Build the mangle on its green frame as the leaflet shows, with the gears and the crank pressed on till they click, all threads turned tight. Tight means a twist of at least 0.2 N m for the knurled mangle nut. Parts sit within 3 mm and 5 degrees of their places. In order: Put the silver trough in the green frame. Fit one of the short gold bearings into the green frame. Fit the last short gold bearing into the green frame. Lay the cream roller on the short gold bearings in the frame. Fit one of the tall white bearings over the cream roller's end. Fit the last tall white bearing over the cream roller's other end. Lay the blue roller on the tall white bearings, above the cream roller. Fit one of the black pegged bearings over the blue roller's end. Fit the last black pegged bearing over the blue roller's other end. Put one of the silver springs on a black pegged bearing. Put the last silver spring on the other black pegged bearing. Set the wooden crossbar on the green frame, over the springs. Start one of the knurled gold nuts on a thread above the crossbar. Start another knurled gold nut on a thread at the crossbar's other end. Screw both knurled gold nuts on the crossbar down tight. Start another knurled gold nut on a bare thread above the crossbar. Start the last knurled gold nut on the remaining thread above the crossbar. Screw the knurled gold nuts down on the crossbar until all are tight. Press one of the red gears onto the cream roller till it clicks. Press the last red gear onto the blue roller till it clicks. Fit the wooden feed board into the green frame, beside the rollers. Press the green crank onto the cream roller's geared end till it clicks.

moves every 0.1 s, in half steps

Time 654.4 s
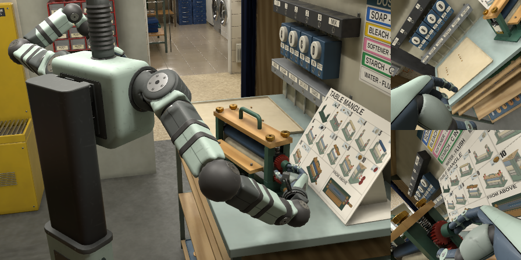C522 R560657558453496588588500547035t512515604i520562605m505563605r492534555e509619475 L422611688500600500407500463032t512489605i518419605m505470561r489419602e345583656

R495498506
R497500505i500502500
R497500505
R495500506
R495500506500500500500m500501501
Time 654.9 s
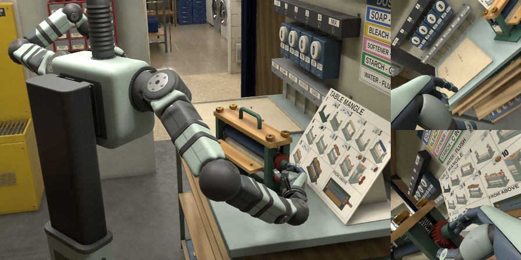C522 R559657559453496588588500547036t512515604i520564605m505563605r492534555e509619475 L422611688500600500407500463032t512489605i518419605m505470561r489419602e345583656

hold
hold
R491500511m500502501
R487500519
R484500524m501503502
R480500529i500500501
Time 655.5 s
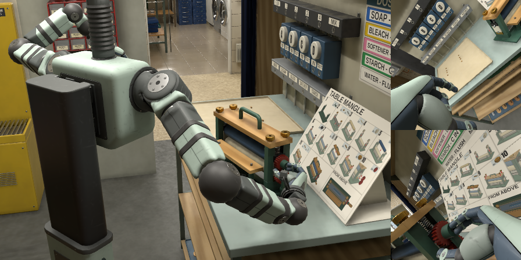C522 R559657559455496589589500545035t512515604i520563604m505562604r492534555e509619475 L422611687500600500407500463032t512489605i518419605m505470561r489419602e345583656

R478500532m500504503
R477500532m500505503
hold
Ri499502501m500506503
Ri499502502m500507504
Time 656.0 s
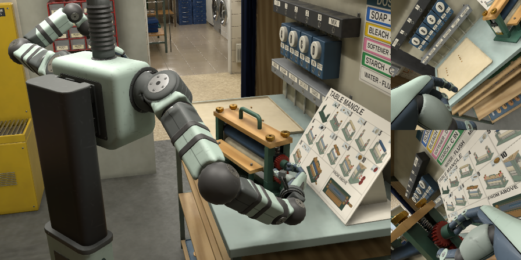C522 R559657560456496590590500544034t512515604i520563605m506561604r492534555e508619474 L422611686500600500407500463032t512489605i518419605m505470561r489419602e345583655

hold
Rm500508504
R476498537
Ri499502501m499509503
R482500524
R492500513498490501500i499503500
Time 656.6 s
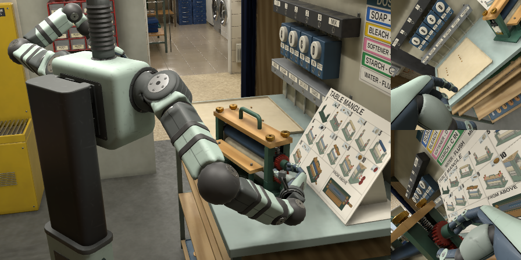C522 R559657559456496590590500544036t512515604i520564606m505563605r492534555e508619474 L422611687500600500407500463032t512489605i518419605m505470561r489419602e345583655

R510500512m500509503
R523500514498494501500
R524500524m500510503
R512500532i501500500m500510503
R499500532i501498500m500503500
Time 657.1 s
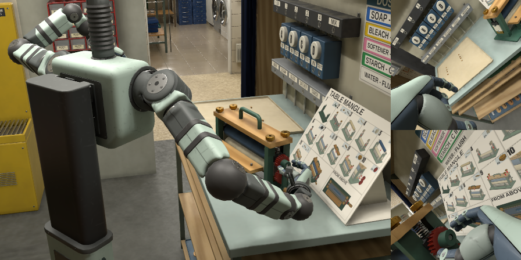C522 R563657565453497588588500547041t512515604i520565606m505571608r492534555e513620478 L422611688500600500407500463032t512489605i518419605m505470561r489419602e345583655

R490500522m500495498
R491500511m500493498
Rm500495498
hold
Rm500498499
Rt500501500i500497500m500499500
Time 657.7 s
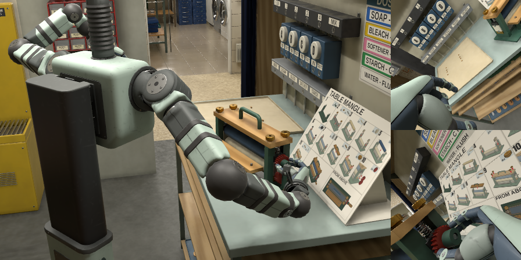C522 R562657566453497588588500547037t512515604i520564606m505564605r492534555e513621478 L422611688500600500407500463032t512489605i518419605m505470561r489419602e345583655

Rt500504500i500494500
Rt500505500i500494500
Ri500498500
Rt500504500
Rt500504500
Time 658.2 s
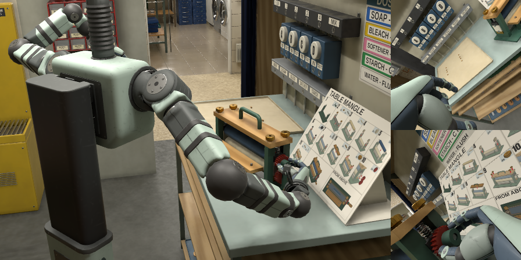C522 R562657566454497588589500546030t512519604i520560606m505564605r492534555e513621478 L422611688500600500407500463032t512489605i518419605m505470561r489419602e345583656

Rt500504500m500501500
Rt500504500
Rt500504500
Rt500501499i499496499m500498499
Rt501506498i499493499m500496499r500500499
Rt501507498m500495499r500500498
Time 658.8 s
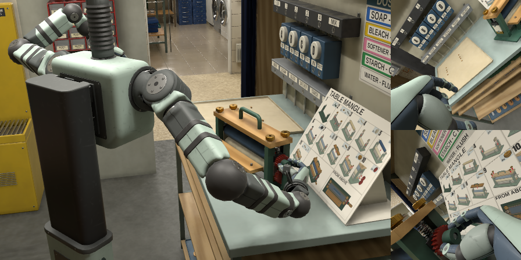C522 R562657566453497588588500547023t513524604i520557605m505563605r492534555e513621478 L422611688500600500407500463032t512489605i518419605m505470561r489419602e345583655

Rt501508498i500496499
Rt501509498i500495499m500497500r500500498
Rt501510497i499494498m500497499r500500498
R503502497t501511497i499494498m500497499r500500498
R505502494t501512496i499493498m500497499r500500498
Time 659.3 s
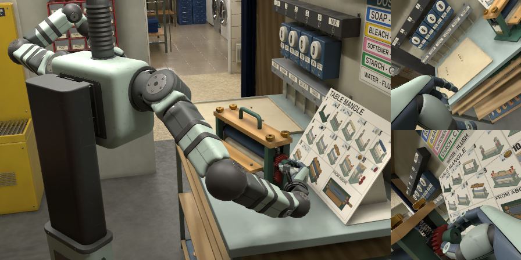C522 R562657566453497588588500547019t513526604i520556605m505558604r492534552e513621478 L422611688500600500407500463032t512489605i518419605m505470561r489419602e345583655

R506502492t501513496i499492498m500497499r500500498
R505502490t501514496m500496499r500500498
R507502489t501515495i499491498r500500498
R507502489t501516495i499490498m500495499r500501498
R507504489t501517494i499489497m500493498
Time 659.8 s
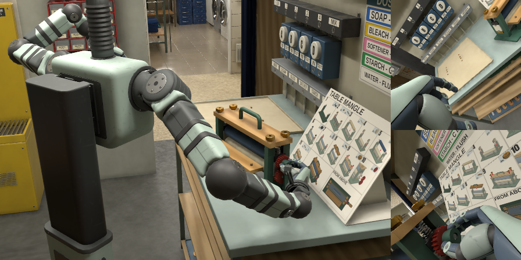C522 R563656565453497588588501547018t513527604i520556605m505558604r492534549e513620478 L421611688500600500407500463032t512489605i518419605m505470561r489419602e345583655

Rt502518494i498489497r500501499
Ri498488497m500493498r500501499
hold
R503502495
R498502507
R491504518
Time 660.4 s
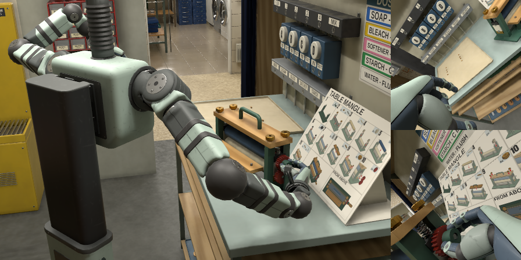C522 R563656565454497588589500547017t513526604i520555606m505557604r492536547e513620478 L422611688500600500407500463032t512489605i518419605m505470561r489419602e345583656

R490502516
hold
R494502508
hold
hold
R497502505
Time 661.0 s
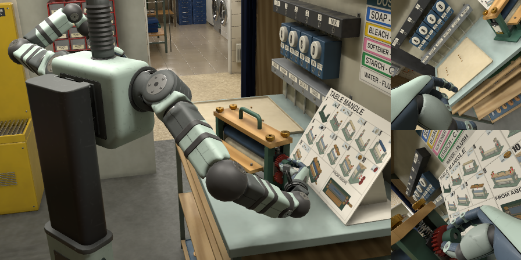C522 R562657566454497589589500546017t513526604i520555606m505557604r492536547e513621478 L422611687500600500407500463032t512489605i518419605m505470561r489419602e345583656

R500502500
R500502500
hold
hold
R499502498
R501502497
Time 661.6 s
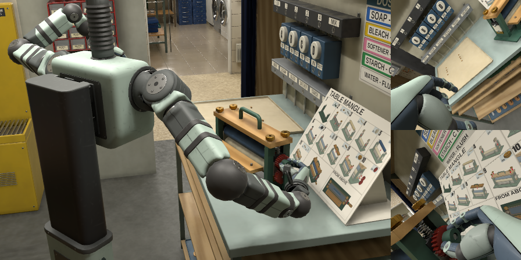C522 R562656566453497588588500547017t513526604i520555606m505557604r492536547e513620478 L422611688500600500407500463032t512489605i518419605m505470561r489419602e345583656

R501504497
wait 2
Rt501510497i499494498m500497499
Rt499500500i500499500m500499500
Rt500499500i500501500m500501500
R501502497
Rt500500499i500501500m500501500
Ri500501500m500502500
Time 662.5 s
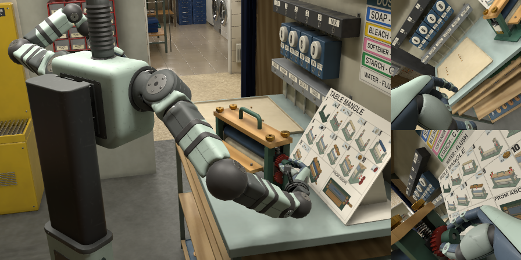C522 R563657566453497588589500547021t513524604i521557606m505559605r492536547e513621478 L422611688500600500407500463032t512489605i518419605m505470561r489419602e345583656

Rt500496500i500505500m500505500
Rt500490500i499508499m500509500r500499504
Rt500489500m500507500
Rt500493500m500503500r500499505
Rt500498500i500501500r500499504
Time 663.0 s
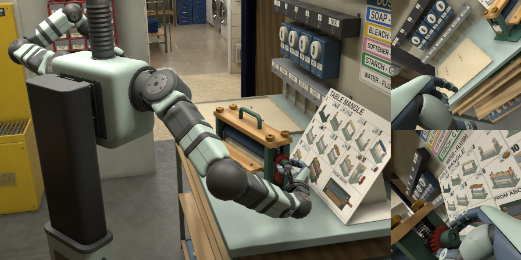C522 R563657566453497588589500547039t513514604i520565605m505567605r492535551e513621478 L422611688500600500407500463032t512489605i518419605m505470561r489419602e345583656

Rm500498500r500499504
R505502488
R513502469
R523486453
R529460445
